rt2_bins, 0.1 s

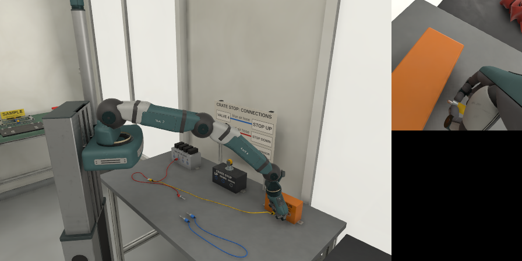R 727 1 852, -7 55 -83, 40 -75 -53, 3, tips 18 34 107, 18 57 108, 7 45 63. Base. Camera 276 -1020 1625, 9 94 -33, 100 -10 -1

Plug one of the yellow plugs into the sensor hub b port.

0 129 129 129 128 126 130 255 128 128 128 128 128 128 128 128 128 128 128 128
